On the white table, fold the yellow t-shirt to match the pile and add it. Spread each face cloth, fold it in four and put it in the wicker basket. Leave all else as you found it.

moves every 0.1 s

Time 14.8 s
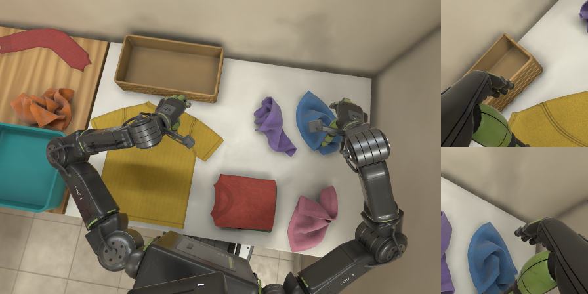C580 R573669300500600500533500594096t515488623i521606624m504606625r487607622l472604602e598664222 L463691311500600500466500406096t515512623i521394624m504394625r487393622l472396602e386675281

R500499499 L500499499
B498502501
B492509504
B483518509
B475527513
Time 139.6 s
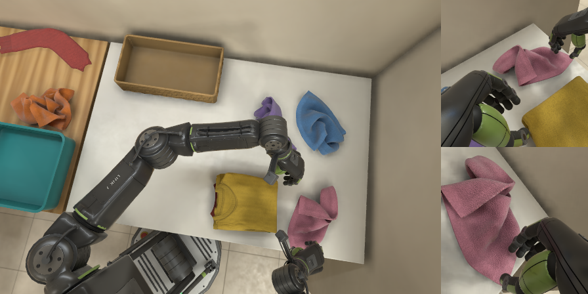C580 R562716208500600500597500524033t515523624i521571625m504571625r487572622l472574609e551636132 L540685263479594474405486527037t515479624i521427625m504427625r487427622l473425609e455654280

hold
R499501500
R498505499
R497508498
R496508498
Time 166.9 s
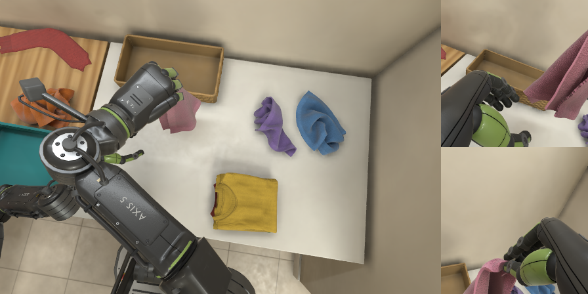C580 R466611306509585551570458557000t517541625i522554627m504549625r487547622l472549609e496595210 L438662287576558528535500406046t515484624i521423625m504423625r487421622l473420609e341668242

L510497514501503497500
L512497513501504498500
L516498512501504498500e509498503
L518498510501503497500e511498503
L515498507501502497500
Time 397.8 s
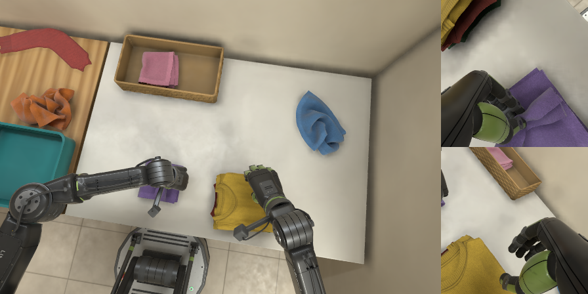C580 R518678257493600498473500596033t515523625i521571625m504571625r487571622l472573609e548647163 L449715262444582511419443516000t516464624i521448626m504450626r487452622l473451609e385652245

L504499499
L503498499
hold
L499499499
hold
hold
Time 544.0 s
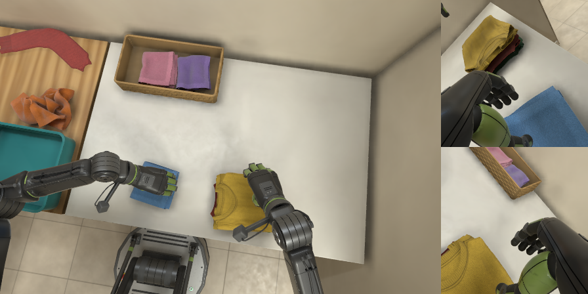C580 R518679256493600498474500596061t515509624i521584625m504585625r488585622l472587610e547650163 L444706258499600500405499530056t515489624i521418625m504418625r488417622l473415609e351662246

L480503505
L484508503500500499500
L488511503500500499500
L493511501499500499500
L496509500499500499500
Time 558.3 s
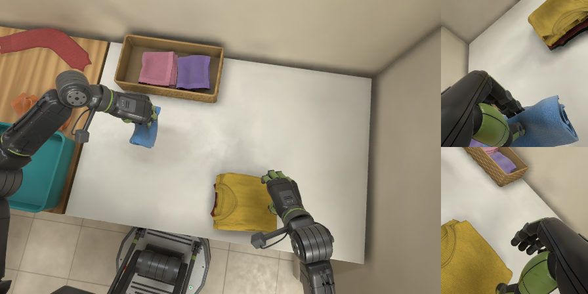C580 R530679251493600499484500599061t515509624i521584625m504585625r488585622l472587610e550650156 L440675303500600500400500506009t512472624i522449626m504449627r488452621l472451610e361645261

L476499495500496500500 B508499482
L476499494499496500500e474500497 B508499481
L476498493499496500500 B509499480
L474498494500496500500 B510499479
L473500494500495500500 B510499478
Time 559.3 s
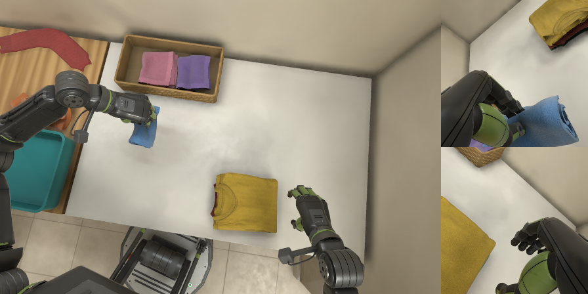C580 R548679241492600500500500600061t515509624i521584625m504585625r488585622l472587610e552650144 L440675303500600501400500505009t512472624i522449626m504449627r488452621l472451610e351647275

L470500494499495501500 B511499475
R499499500500499499500 L469499493499495501500e472497490 B511498475
L470498492500495500500e469495488 B511498475
R499498499500500500500 L470498492500495500500e469497487 B511498475
L470498492500495500500e472500487 B512499475
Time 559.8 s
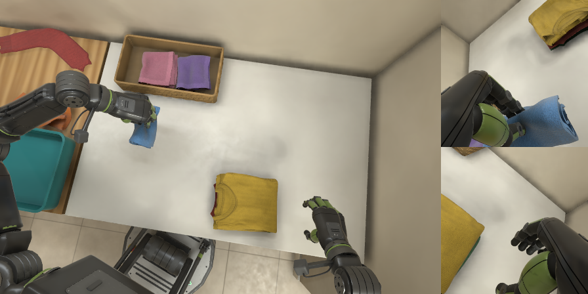C580 R557679235493600500507500600061t515509624i521584625m504585625r488585622l472587610e553650136 L440675303500600500400500505009t512472624i522449626m504449627r488452621l472451610e349646280

L469499493500495500500 B512499475
L469500494499495500500 B511499475
L470499494499495500500 B511498475
L470498492500495500500 B511498475
L470499492500495501500 B511499475
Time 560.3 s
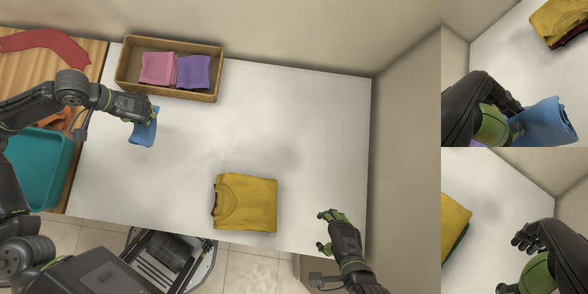C580 R567678226493600501518500598061t515509624i521584625m504585625r488585622l472587610e553650129 L440675304501600500400501505009t512472624i522449626m504449627r488452621l472451610e347646284

L471499493500495501500 B511499476
L471499494500495500500 B511499476
L472499494500495500500 B511498476
L473499493500495500500 B510499477
L473499493500495500500 B510499478
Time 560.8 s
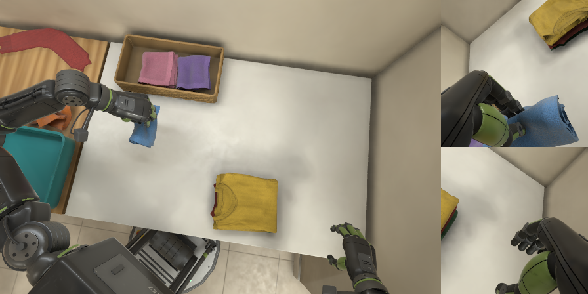C580 R575678217493600502527500596061t515509624i521584625m504585625r488585622l472587610e552650122 L440675304500600500400500505009t512472624i522449626m504449627r488452621l472451610e346644286

L473498493500496501500 B510499478
L474498494500496501500 B510498479
L476499494499496500500 B509499480
L477499494499496500500 B509499480
L477499495500496500500 B509499481
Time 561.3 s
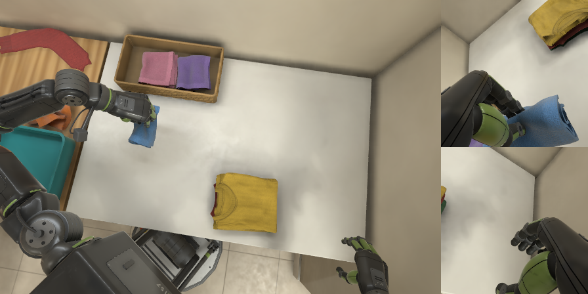C580 R581678209493600502534500594061t515509624i521584625m504585625r488585622l472587610e551650117 L440675304500600500400500506009t512472624i522449626m504449627r488452621l472451610e346642286

L478499495500496500500 B508499482
L480499496500496501500 B507499483
L481499495500496501500e485500483 B507499484
L482499496500497500500 B507499485
L483499496500497500500 B507499486
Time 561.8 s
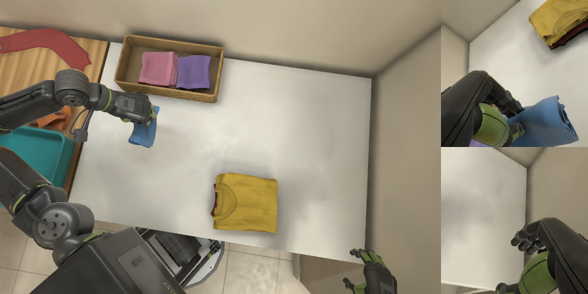C580 R585678203493600503540500592061t515509624i521584625m504585625r488585622l472587610e550650112 L440675304500600500400500505009t512472624i522449626m504449627r488452621l472451610e347640284

L484499497 B506499487
L486499497500498500500 B505500488
L488499497500497500500 B505500489
L488499497 B504500490
L490500498500498500500 B504499492
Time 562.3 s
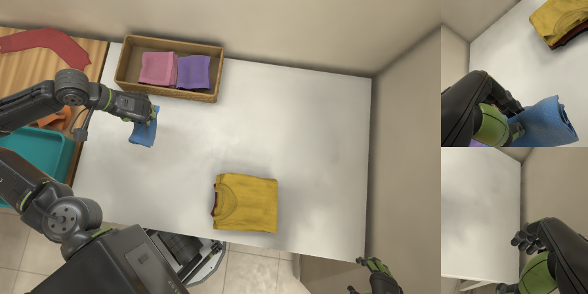C580 R588678198494600503544500590061t515509624i521584625m504585625r488585622l472587610e549650109 L440675304500600500400500506009t512472624i522449626m504449627r488452621l472451610e347639281

L492500498 B503499493
L493499498500499501500 B503500494
L495499499500499501500 B502500495
L496499500 B502500497
L497499500500499500500 B501500498
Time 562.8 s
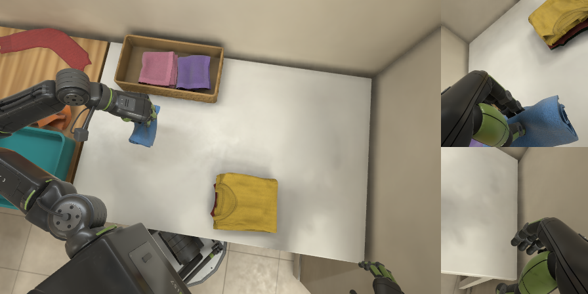C580 R589678195494600503546500589061t515509624i521584625m504585625r488585622l472587610e548650107 L440675304500600500400500506009t512472624i522449626m504449627r488452621l472451610e348639281

hold
hold
hold
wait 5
L502499502
L504499505500500501500
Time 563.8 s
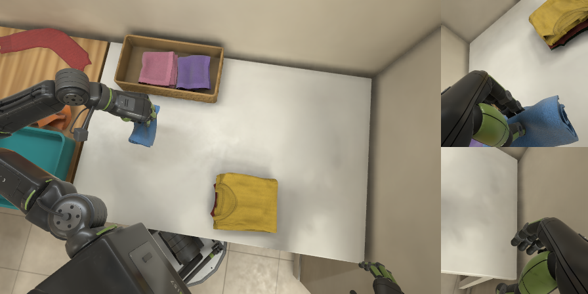C580 R589678195494600503546500589061t515509624i521584625m504585625r488585622l472587610e548650107 L440675304500600500400500505009t512472624i522449626m504449627r488452621l472451610e348639281

L506498509
L508498512500500502500
L511498515500500503500
L513498517500501503500
L514498520501501503500
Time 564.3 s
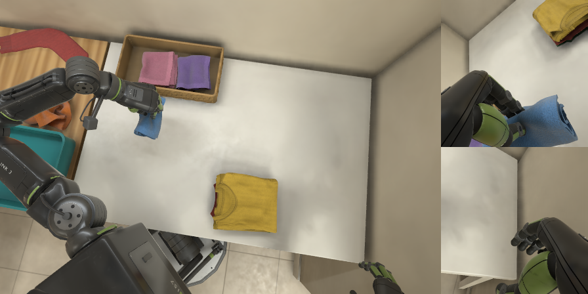C580 R589678195494600503546500589061t515509624i521584625m504585625r488585622l472587610e548650107 L445674311496600500400496506009t512472625i522449626m504449627r488452621l472451610e355639289

L516498522501501504500
L516498522501500504500
L516499522501500504500
L516499523501501505500t511445469r501505497
L517498523500501505500
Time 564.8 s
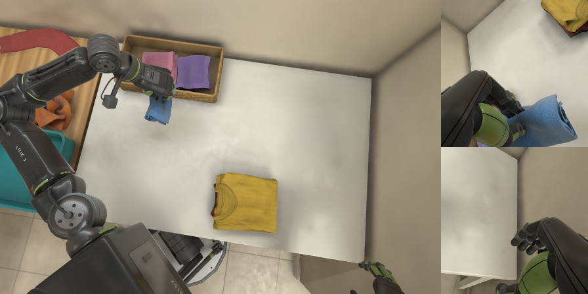C580 R589678195494600503546500589061t515509624i521584625m504585625r488585622l472587610e548650107 L453674323489599501401489508008t512473625i522449626m504449627r488452621l472451610e368642302

L517499522501501505500
L516499522501501505500
L516499522501501505500
L517499523501501505500
L518500524501501505500
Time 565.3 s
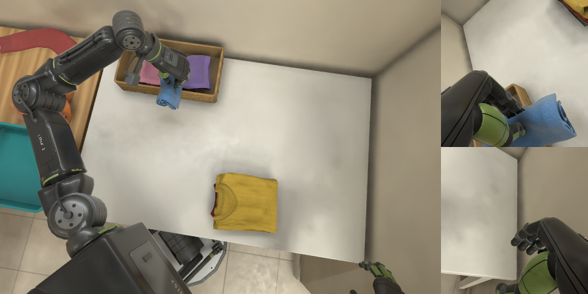C580 R589678195494600503546500589061t515509624i521584625m504585625r488585622l472587610e548650107 L462674336480598501403480510008t512473625i522449626m504450627r488453621l472451610e384645312

L518500524502501506500
L518501523502501506500e534498511
L518501523501501506500e535496509
L517501523501501506500
L517502522502502506500
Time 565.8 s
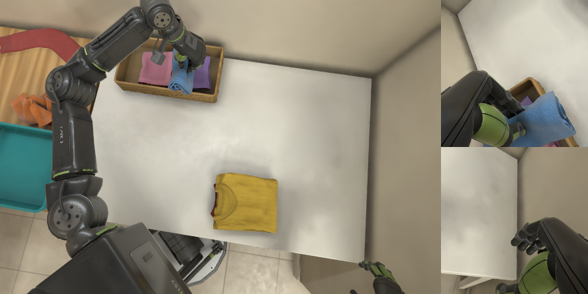C580 R590678195494600503546500589061t515509624i521584625m504585625r488585622l472587610e548650107 L471675349470595503405470512008t512473625i522449626m504450627r488453620l472451610e403645317

L516502521502502507500
L515502520502501507500r500503498
L514504518502501507500
L512506516502501507500
L509510513502501506500r501503499
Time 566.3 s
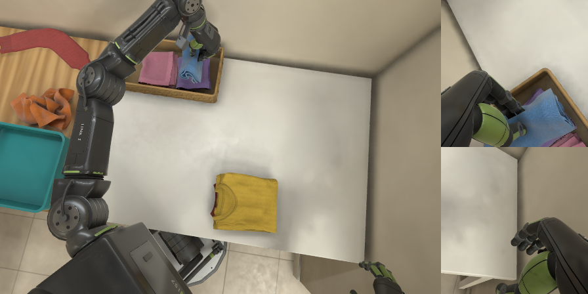C580 R590678195494600503546500589061t515509624i521584625m504585625r488585622l472587610e548650107 L479677360459591506410458514008t513473625i522449626m504450627r488453620l472451610e423642318

L507514510502501505500
L506516507501501505500
L505515506501501505500
L504511504
L502508503501500502500
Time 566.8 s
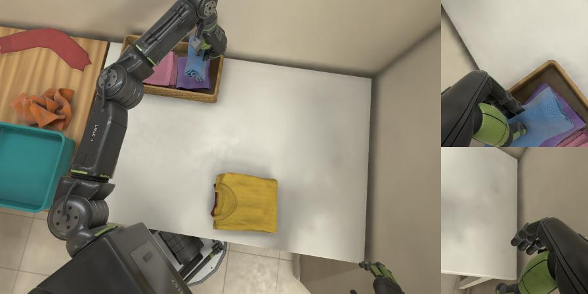C580 R590678195494600503546500589061t515509624i521584625m504585625r488585622l472587610e548650107 L483685365452587508414451514008t513472625i522449626m504450627r488453620l472451610e434643316

hold
L499500500501500501500
hold
hold
hold
